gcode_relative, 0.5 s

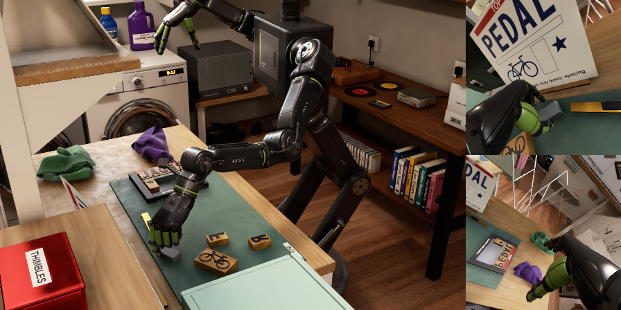R 424 52 398, 0 0 -100, 100 0 0, 96, tips 15 -12 123, 21 106 124, 4 106 125, -13 107 122, -28 104 102. L 605 542 42, 1 1 -100, -85 -52 -2, 27, tips 15 -18 124, 15 -75 125, 6 -44 74, -10 -40 66, -21 -39 60. Base. Camera 790 1551 788, -30 -84 -44, -94 34 -2

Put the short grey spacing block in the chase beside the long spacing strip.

T2 G91 G1 X-0.3 Y0.4 Z-8.5 A0.0 B0.0 C0.0 S16.8
T2 M100 (thumb) -0.1 -7.6 0.0
T2 M100 (index) 0.2 6.6 -0.6
